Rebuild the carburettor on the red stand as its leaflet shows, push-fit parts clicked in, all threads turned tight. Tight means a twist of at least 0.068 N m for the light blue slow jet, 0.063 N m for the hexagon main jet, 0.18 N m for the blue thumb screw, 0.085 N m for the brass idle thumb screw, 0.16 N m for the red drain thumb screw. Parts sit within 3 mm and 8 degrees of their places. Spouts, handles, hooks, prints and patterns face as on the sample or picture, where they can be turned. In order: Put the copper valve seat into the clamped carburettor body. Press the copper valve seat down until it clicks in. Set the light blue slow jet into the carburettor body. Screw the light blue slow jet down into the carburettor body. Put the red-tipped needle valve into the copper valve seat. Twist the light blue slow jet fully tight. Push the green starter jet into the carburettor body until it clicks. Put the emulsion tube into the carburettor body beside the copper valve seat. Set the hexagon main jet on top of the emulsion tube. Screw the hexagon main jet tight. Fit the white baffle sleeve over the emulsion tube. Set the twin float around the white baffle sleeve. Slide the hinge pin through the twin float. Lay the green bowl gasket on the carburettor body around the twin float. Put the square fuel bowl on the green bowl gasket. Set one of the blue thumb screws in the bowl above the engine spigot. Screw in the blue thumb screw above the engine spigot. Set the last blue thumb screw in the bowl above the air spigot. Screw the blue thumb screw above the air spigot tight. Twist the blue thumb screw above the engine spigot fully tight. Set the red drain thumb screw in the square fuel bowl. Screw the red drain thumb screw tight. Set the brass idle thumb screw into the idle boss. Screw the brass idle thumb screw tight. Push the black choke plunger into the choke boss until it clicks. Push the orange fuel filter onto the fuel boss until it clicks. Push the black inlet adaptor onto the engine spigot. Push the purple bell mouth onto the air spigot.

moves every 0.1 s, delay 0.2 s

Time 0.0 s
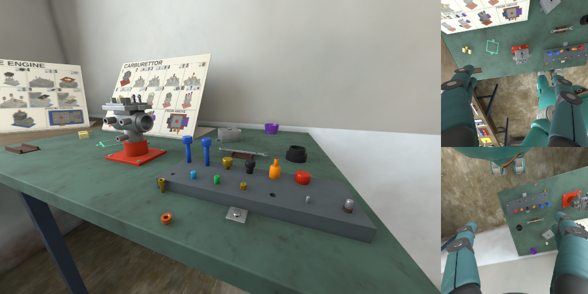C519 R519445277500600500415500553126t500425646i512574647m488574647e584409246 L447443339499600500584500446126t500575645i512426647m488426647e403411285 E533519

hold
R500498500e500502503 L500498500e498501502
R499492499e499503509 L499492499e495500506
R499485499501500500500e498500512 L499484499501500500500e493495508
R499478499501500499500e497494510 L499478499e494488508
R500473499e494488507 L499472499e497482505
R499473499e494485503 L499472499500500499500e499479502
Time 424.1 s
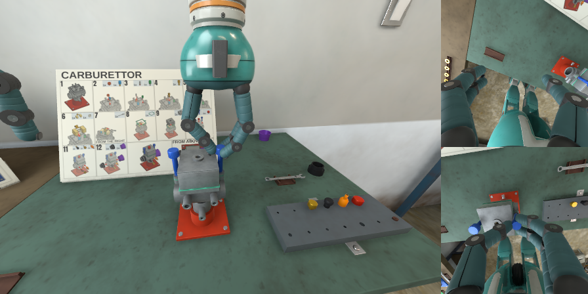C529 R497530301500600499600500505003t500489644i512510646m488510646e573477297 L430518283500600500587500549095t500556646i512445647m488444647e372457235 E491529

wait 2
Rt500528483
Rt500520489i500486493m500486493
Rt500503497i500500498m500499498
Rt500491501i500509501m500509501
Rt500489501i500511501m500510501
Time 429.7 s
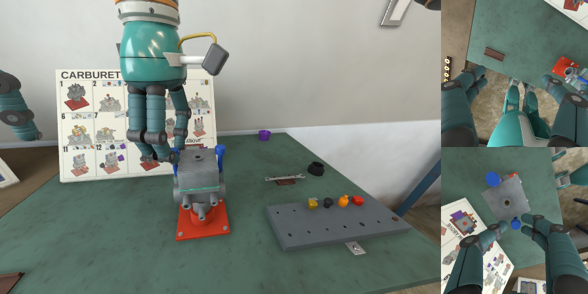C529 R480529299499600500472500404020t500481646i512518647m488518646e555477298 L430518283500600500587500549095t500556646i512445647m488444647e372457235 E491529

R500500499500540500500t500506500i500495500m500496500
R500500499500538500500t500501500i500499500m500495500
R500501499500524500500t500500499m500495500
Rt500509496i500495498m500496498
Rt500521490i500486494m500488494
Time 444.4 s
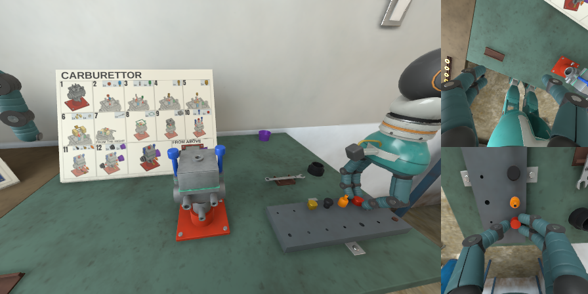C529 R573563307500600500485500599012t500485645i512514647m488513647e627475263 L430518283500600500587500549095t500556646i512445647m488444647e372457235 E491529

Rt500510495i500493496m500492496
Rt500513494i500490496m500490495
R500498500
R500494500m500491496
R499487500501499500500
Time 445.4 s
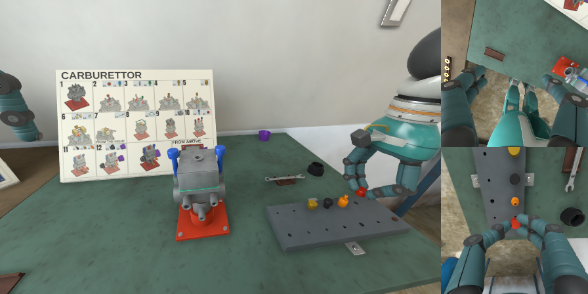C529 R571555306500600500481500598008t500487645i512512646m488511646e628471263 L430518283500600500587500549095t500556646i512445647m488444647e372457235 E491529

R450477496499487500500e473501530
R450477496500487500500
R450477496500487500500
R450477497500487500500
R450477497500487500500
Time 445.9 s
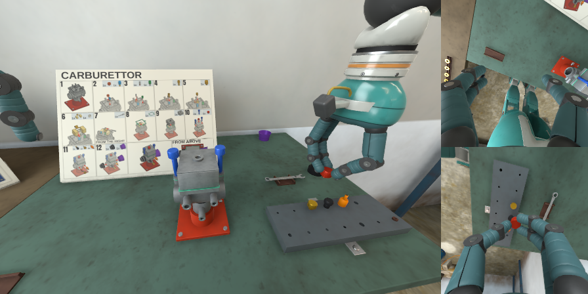C529 R546541304500600500457500590008t500487645i512512646m488511646e615472277 L430518283500600500587500549095t500556646i512445647m488444647e372457235 E491529

R450477496499487500500
R451478497500487500500
R450478497500487501500
R450477496500488501500
R450477496500488500500
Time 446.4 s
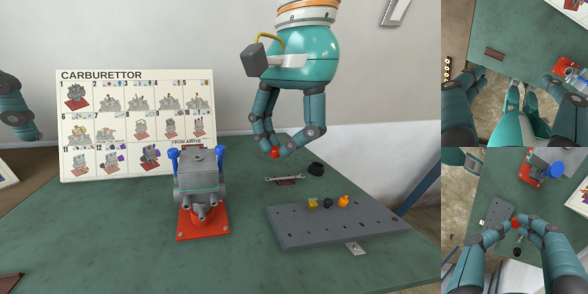C529 R519528302500600500436500577008t500487645i512512646m488511646e593471292 L430518283500600500587500549095t500556646i512445647m488444647e372457235 E491529

R453484497500488500500
R461499497500490500500
R473511498500493501500e475503503
R486516499
R495513500501499501500
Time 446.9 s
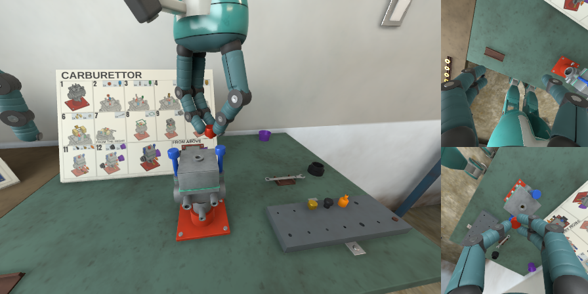C529 R493520300501600500421501562008t500487645i512512646m488511646e568467298 L430518283500600500587500549095t500556646i512445647m488444647e372457235 E491529

R499508500
R500502500500500500500
hold
hold
hold
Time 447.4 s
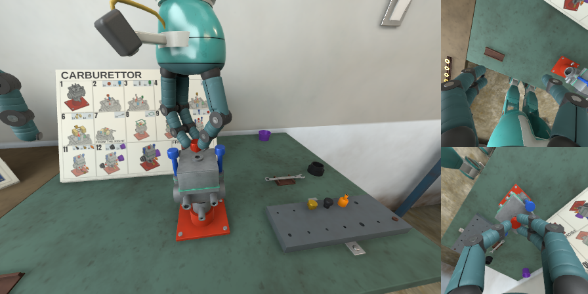C529 R489525300500600500419500559008t500487645i512512646m488511646e565469298 L430518283500600500587500549095t500556646i512445647m488444647e372457235 E491529

R500501500
R500503500
R500504499
R500504499
R500504500
R500504500
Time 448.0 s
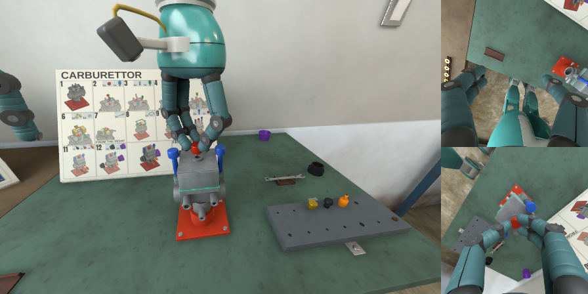C529 R489527299500600500419500559008t500487645i512512646m488511646e565470298 L430518283500600500587500549095t500556646i512445647m488444647e372457235 E491529

R500503500
R500503501
R500503501
R500504500
R500500500
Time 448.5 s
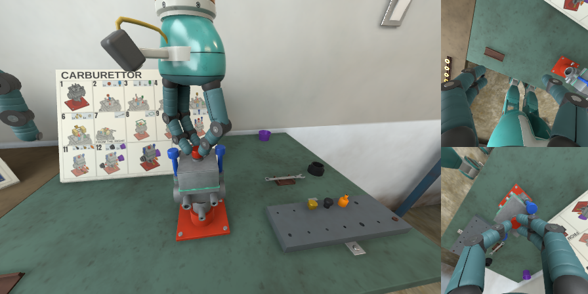C529 R489528299500600500419500559007t500487645i512511646m488511646e565471298 L430518283500600500587500549095t500556646i512445647m488444647e372457235 E491529

hold
hold
hold
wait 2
R500500500500524500500
R500501500500548500500
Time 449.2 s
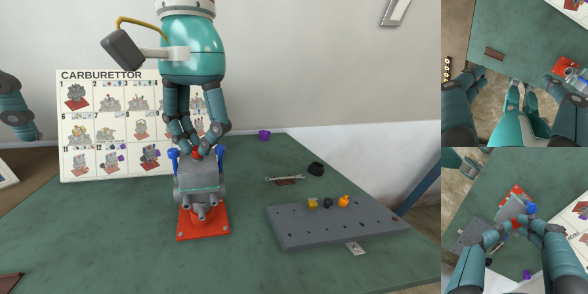C529 R489528299500600500419500559007t500487645i512511646m488511647e565471298 L430518283500600500587500549095t500556646i512445647m488444647e372457235 E491529

R499501500500557500500
R499501500500557500500
R499501500500558500500
R499501500500559500500
R500501501500558500500
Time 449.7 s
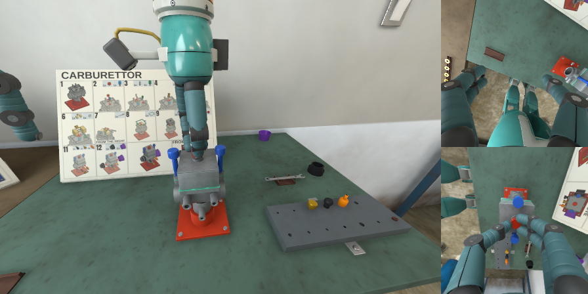C529 R489528299500600500483500599007t500487645i512511646m488511647e564471298 L430518283500600500587500549095t500556646i512445647m488444647e372457235 E491529

R500501501500558500500
R500501500500558501500
R500501500500558501500m500489495
R500501501499558500500
R500501501499558500500
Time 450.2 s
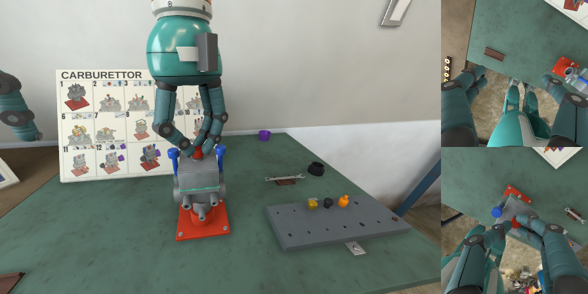C529 R489528300500600500579500561007t500488644i512511646m488512647e564472298 L430518283500600500587500549095t500556646i512445647m488444647e372457235 E491529

R500501500500559500500
R501500500500559500500
R501501500499558500500
R501501500499557500500
R501501500500558500500
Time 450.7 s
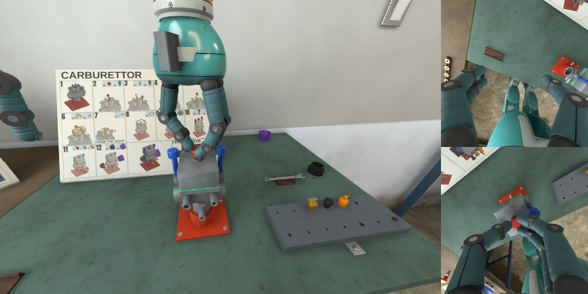C529 R489528300499600500586501448006t500487644i512511646m488511647e565474298 L430518283500600500587500549095t500556646i512445647m488444647e372457235 E491529

R501501500500558500500
R501500500499558500500
R501500499499559500500
R501501499499559500500
R501501499500554500500
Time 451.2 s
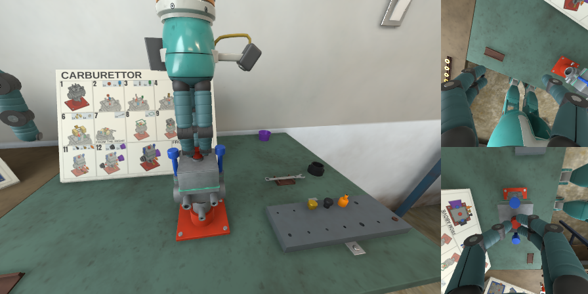C529 R489528301499600500506500400006t500487644i512511646m488511647e565474298 L430518283500600500587500549095t500556646i512445647m488444647e372457235 E491529

R500501499500534500500
hold
R500501500499502500500
hold
hold
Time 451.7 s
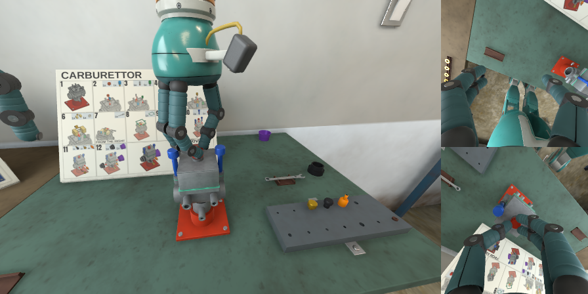C529 R489528300500600501437500422006t500487644i512511646m488511647e565475298 L430518283500600500587500549095t500556646i512445647m488444647e372457235 E491529

Rt500508497i500495498m500492496
Rt500503499i500498499m500497499
Rt500499500i500501500m500501500
Rt500498500i500502500m500502500
Rt500497500i500503500m500503500
Rt500497500i500504500m500503500
Rt500497500m500503500
R500500500
R500499500500496500500i500502500m500502499
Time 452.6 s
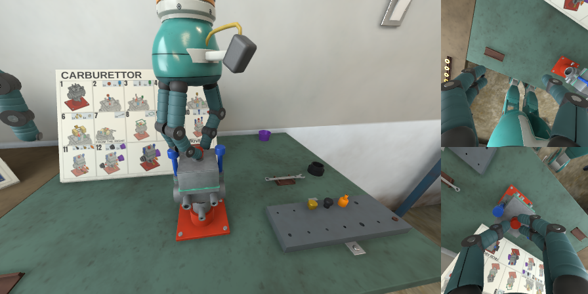C529 R489528300500600500437500422014t500484645i512514646m488515647e565475298 L430518283500600500587500549095t500556646i512445647m488444647e372457235 E491529

R499496500500476500500t500499501m500502500
R499494501500454500500m500501500
R499495501500443500500
R499498500500442500500i500501501
R499500500501441500500
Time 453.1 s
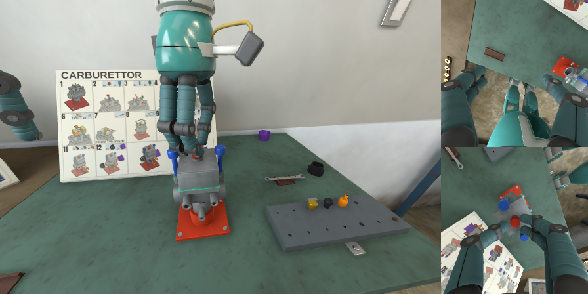C529 R489527300500600500478500402018t500482645i512517646m488517647e564474298 L430518283500600500587500549095t500556646i512445647m488444647e372457235 E491529

R499501500501441500500
R499500499500442500500
R499500499500442500500
R499500499500441500500
R500500499500441500500
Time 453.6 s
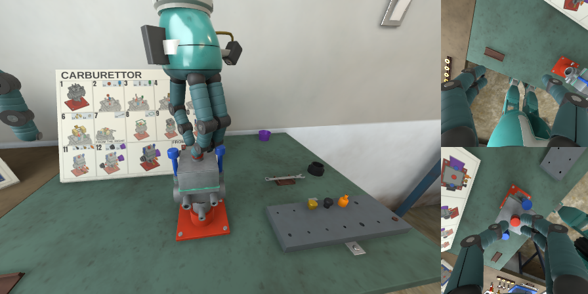C529 R489527300499600500583500444019t500482646i512518647m488517647e564473298 L430518283500600500587500549095t500556646i512445647m488444647e372457235 E491529

R500500499500441500500
R501500499500441500500
R501500499500441500500
R501500499500441500500
R500500499501442500500
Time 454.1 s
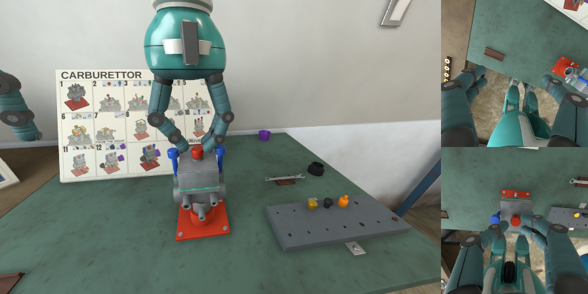C529 R489527300500600499592501539019t500482646i512518647m488517647e564472298 L430518283500600500587500549095t500556646i512445647m488444647e372457235 E491529

R500500500501441500500
R501500500500441499500
R501500500500441499500
R501500500500442500500
R501501501500442500500
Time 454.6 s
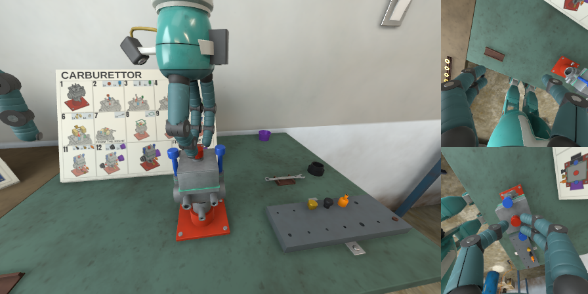C529 R489527299500600500508500600019t500482646i512518647m488517647e564471298 L430518283500600500587500549095t500556646i512445647m488444647e372457235 E491529

R501503501500442500500
R501505501500445500500
R501504500500465500500
R500501500500487500500
hold
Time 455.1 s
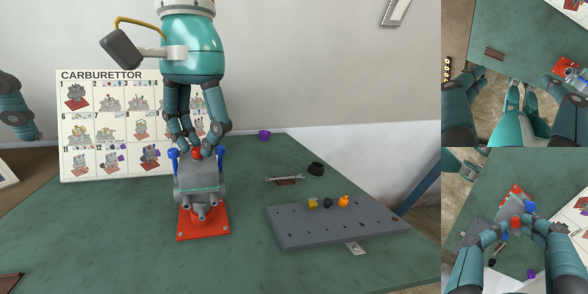C529 R490528300500600500419500559019t500482646i512518647m488517647e565472298 L430518283500600500587500549095t500556646i512445647m488444647e372457235 E491529

hold
Rt500504500i500495500m500496500
Rt500505500i500494500m500495500
Rt500505500i500494500m500495500
Rt500505500i500494500m500495500
Rt500500499i500499500m500497500
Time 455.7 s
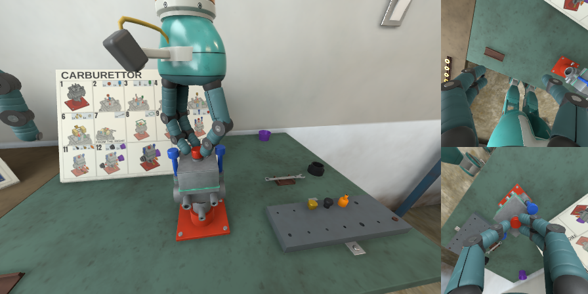C529 R490528300500600500416500554012t500485646i512514647m488514647e565472298 L430518283500600500587500549095t500556646i512445647m488444647e372457235 E491529

Rt500509496i500492497m500493497
Rt500517491i500486493m500487494
Rt500524488i500481491m500482492
R500500499500504500500m500484492
R500500499500522500500t500521489
R499501499500542500500t500516492i500486493m500487494
R499501499500552500500t500512495i500489495m500490496
R499500500500553500500t500508497i500492497m500493498
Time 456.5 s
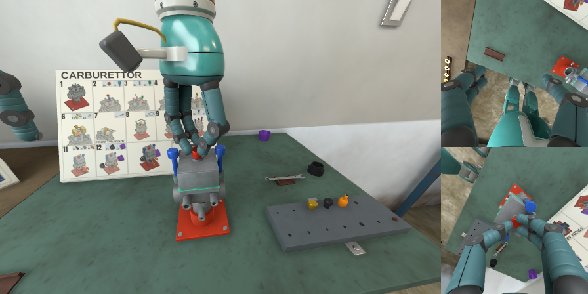C529 R489528299500600500430500572005t500489644i512511646m488511646e565472298 L430518283500600500587500549095t500556646i512445647m488444647e372457235 E491529

R499500500500554500500t500504499i500495499m500496499
R499501500500555501500
R499501500500553501500t500504498i500496498m500496498
R499501500500554500500t500504498
R499501501500554500500
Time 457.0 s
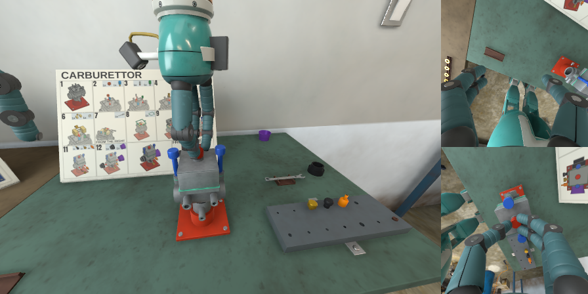C529 R489528299500600500523500597007t500487645i512512647m488512647e564472298 L430518283500600500587500549095t500556646i512445647m488444647e372457235 E491529

R500501501500554500500
R500501501500554500500
R500501501500554500500
R500501500500554500500
R500500500500554500500
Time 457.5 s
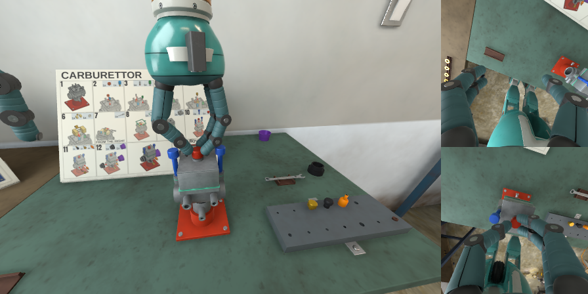C529 R489528300500600500597500524008t500487645i512511646m488512646e564474298 L430518283500600500587500549095t500556646i512445647m488444647e372457235 E491529

R500500501500553501500
R501501500500553501500
R501501500500554500500
R501501500499554500500
R501501500499554500500
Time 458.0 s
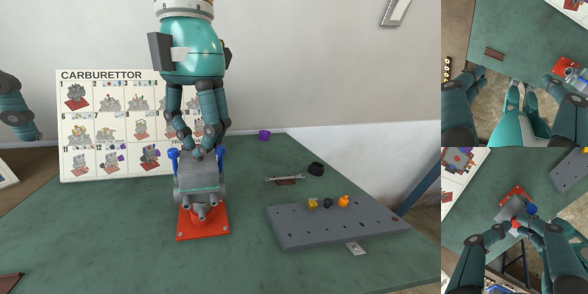C529 R489528300499600500572501431008t500487645i512511646m488512646e564475298 L430518283500600500587500549095t500556646i512445647m488444647e372457235 E491529

R501501500500554500500
R501501500500553500500
R501501500500554500500
R501501499500554500500
R501500499500550500500
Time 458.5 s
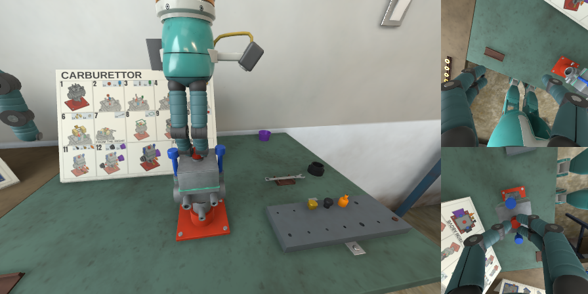C529 R489528300499600500490500400008t500487645i512511646m488512646e565476298 L430518283500600500587500549095t500556646i512445647m488444647e372457235 E491529

R500500500499532500500
R500501500
hold
hold
Rt500503499i500498499m500498499
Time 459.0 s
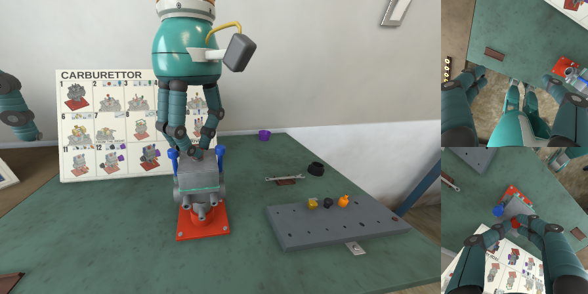C529 R489528300500600500437500422008t500487645i512511646m488512646e564477298 L430518283500600500587500549095t500556646i512445647m488444647e372457235 E491529

Rt500499500i500499500m500499500
Rt500498500i500502500m500502500
Rt500497500i500503500m500503500
Rt500497500i500504500m500504500
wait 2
Rt500499500i500502500
R500498500501487500500i500502500m500501500
R499495500501464500500m500501500
R499495500500448500500t500499500
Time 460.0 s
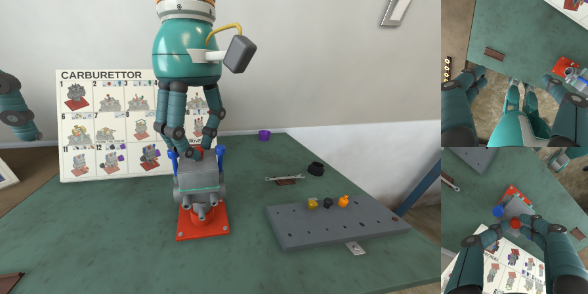C529 R489528300500600500439500421016t500482645i512516646m488516646e565477298 L430518283500600500587500549095t500556646i512445647m488444647e372457235 E491529

R499497501500443500500
R499500500500441500500
R499500500500442500500m500501500
R499500500500441500500
R499500499500441500500
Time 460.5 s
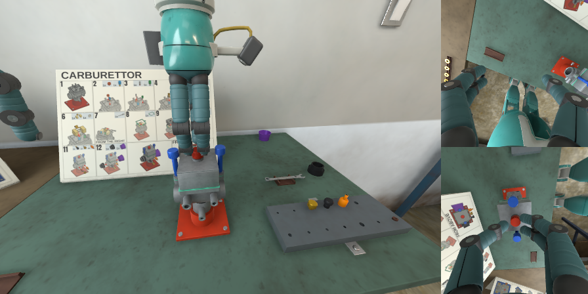C529 R489527300499600500532500405018t500481645i512517646m488517646e564475298 L430518283500600500587500549095t500556646i512445647m488444647e372457235 E491529

R500500499500442500500
R500500499501441500500
R500500499501441500500
R500500499500441499500
R500500499500442499500
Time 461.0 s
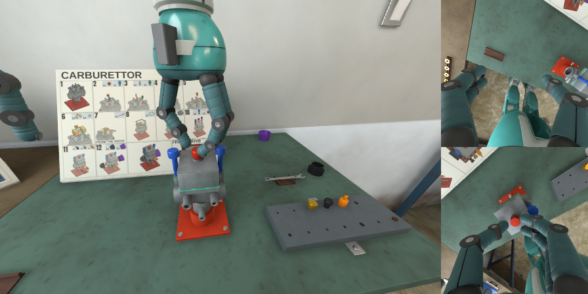C529 R489527300499600499597501474019t500481645i512517646m488518646e564474298 L430518283500600500587500549095t500556646i512445647m488444647e372457235 E491529

R500500499500441500500
R500500499500441500500
R501500499500442500500
R501500499500442500500
R501500500500442500500
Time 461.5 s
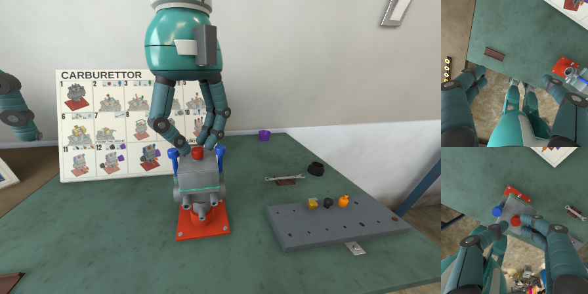C529 R489527299500600500567500574019t500481645i512517646m488518646e564472298 L430518283500600500587500549095t500556646i512445647m488444647e372457235 E491529

R501500501500441500500
R501500501500441500500
R501502500500441500500
R501505500500441500500
R501505501500454500500
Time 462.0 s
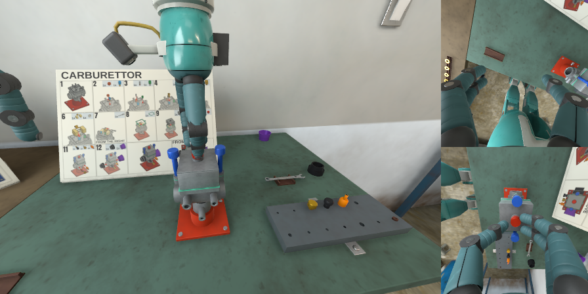C529 R489527299500600500465500594019t500481645i512517646m488518646e565472298 L430518283500600500587500549095t500556646i512445647m488444647e372457235 E491529

R500502501500478500500
R500500500
hold
hold
Rt500504500i500495500m500496500
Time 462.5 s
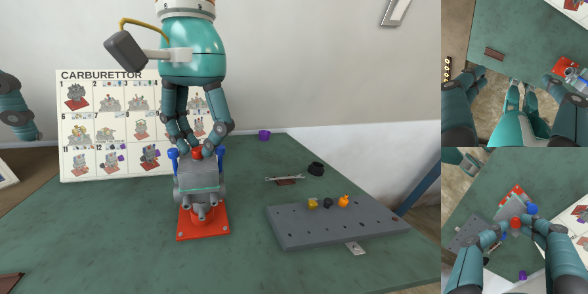C529 R489528300500600500416500555019t500481645i512517646m488518646e565472298 L430518283500600500587500549095t500556646i512445647m488444647e372457235 E491529

hold
Rt500504500m500496500
Rt500504500i500495500m500496500
Rt500504500i500495500m500496500
Rt500499500i500499500m500500501
Rt500508497i500494497m500494498
Rt500516492i500487494m500488494
Rt500522488i500483491m500482491
Rt500520489i500484492m500484492
R500500500500512500500t500516493i500487495m500487495
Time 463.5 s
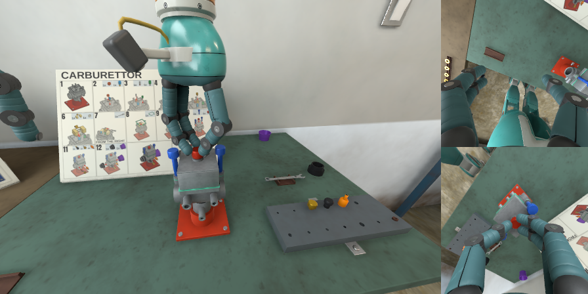C529 R490528300500600500416500555006t500488644i512511646m488512646e565472298 L430518283500600500587500549095t500556646i512445647m488444647e372457235 E491529

R500500500500533500500t500511496i500491497m500491497
R499500500500549500500t500507498i500494498m500494498
R499501500500554500500t500503499i500497499m500497499
R499501500500555500500
R499501500500555500500
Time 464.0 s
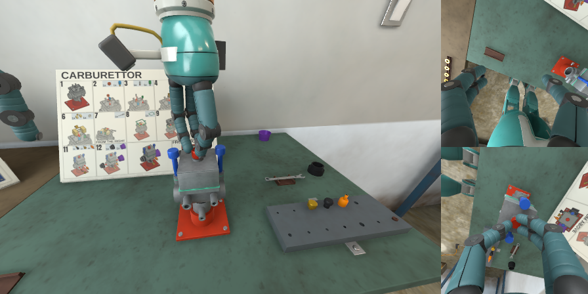C529 R489528299500600500455500589006t500488645i512510646m488512646e565472298 L430518283500600500587500549095t500556646i512445647m488444647e372457235 E491529

R500501500500555500500
R500501500500555500500
R500501500500555500500
R500501500500555500500
R500501500500555500500
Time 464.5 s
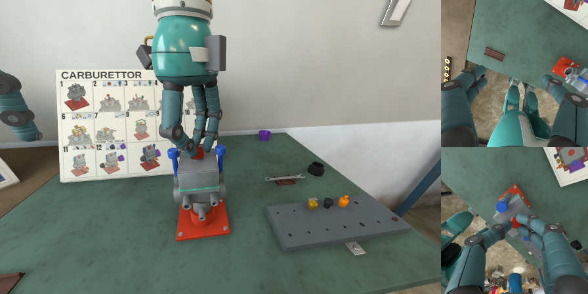C529 R489528300500600500553500585007t500487645i512511646m488512646e564473298 L430518283500600500587500549095t500556646i512445647m488444647e372457235 E491529

R500501500500555500500
R500501500500555500500
R500501500499554500500
R500501500499554501500
R501501500500555500500
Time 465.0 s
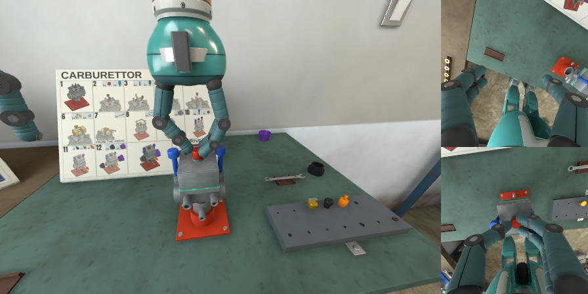C529 R489528300500600500600500499007t500487645i512511646m488512646e564474298 L430518283500600500587500549095t500556646i512445647m488444647e372457235 E491529

R501501500500555500500
R500501500500555500500
R500501500500548500500
R500501500500536500500
R500501499500528500500
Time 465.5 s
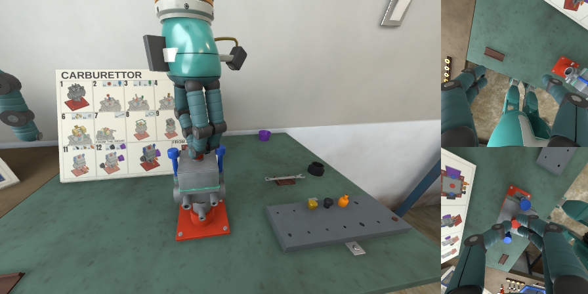C529 R489528300500600500552500414007t500487645i512511646m488512646e564476298 L430518283500600500587500549095t500556646i512445647m488444647e372457235 E491529

R500501499500526500500
R500501500500525500500
R500501500500525501500
R500501500500525501500
R500501500500525500500
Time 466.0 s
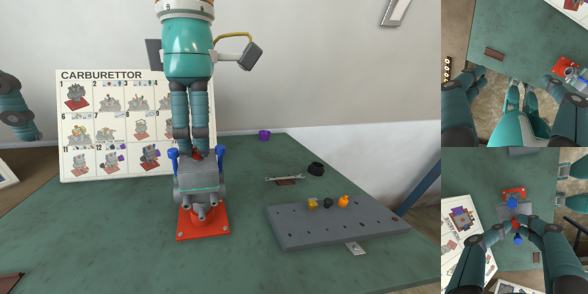C529 R489528300500600500501500400007t500487645i512511646m488512646e564476298 L430518283500600500587500549095t500556646i512445647m488444647e372457235 E491529

R500501499499525500500
R500501499499525500500
R500501500500525500500
R500501500500525500500
R500501499500519500500
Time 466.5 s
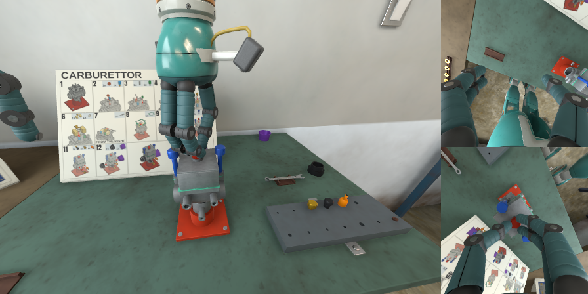C529 R489528300500600500456500410007t500487645i512511646m488512646e565477298 L430518283500600500587500549095t500556646i512445647m488444647e372457235 E491529

R500501500500509500500
hold
hold
Rt500502499i500499499m500499499
Rt500501500i500500501m500499500
Rt500498500i500502500m500502500
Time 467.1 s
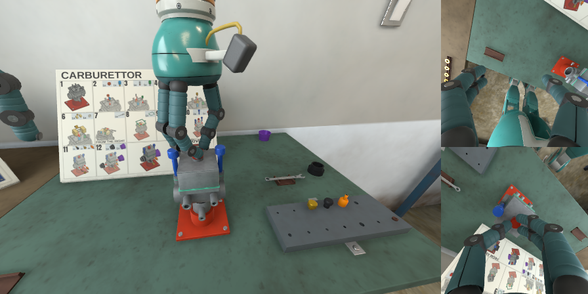C529 R490528300500600500437500422009t500486645i512512646m488513646e564478298 L430518283500600500587500549095t500556646i512445647m488444647e372457235 E491529

Rt500497500i500503500m500503500
Rt500496500i500504500m500504500
hold
Ri500503500
Ri500503500
R500498500500487500500t500499500
R499496500500464500500
R499495500500448500500m500501500
R499497500500443500500i500501500
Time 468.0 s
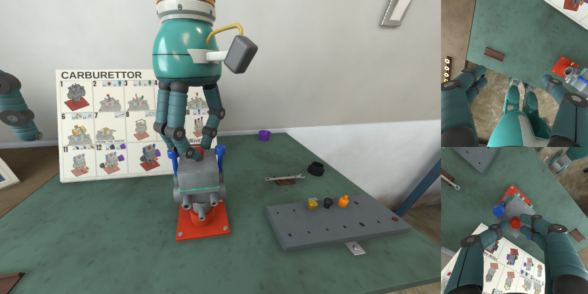C529 R489528300500600500450500414017t500482645i512517646m488517646e564477298 L430518283500600500587500549095t500556646i512445647m488444647e372457235 E491529

R499499500500442500500
R499500500500441500500
R499500500500441500500
R499500499500441500500
R499500499500441500500
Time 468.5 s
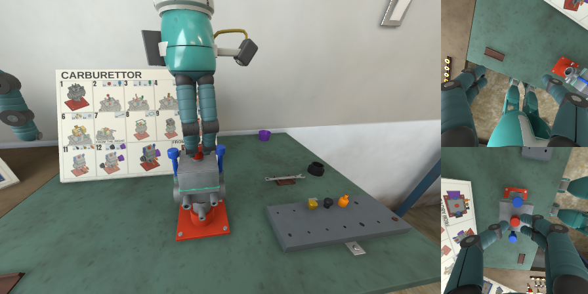C529 R489527300500600500541500409019t500482645i512518646m488518646e564475298 L430518283500600500587500549095t500556646i512445647m488444647e372457235 E491529

R500500499500441500500
R500500499501441500500
R500500499501441500500
R500500499500441500500
R500501499500441500500
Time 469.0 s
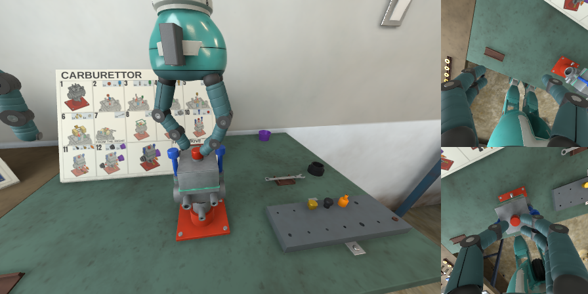C529 R489527300500600500600500496019t500482645i512518646m488518646e564474298 L430518283500600500587500549095t500556646i512445647m488444647e372457235 E491529

R500501500500442500500
R501500500500441500500
R501499500500442500500
R501500499500441500500
R501500500500441499500
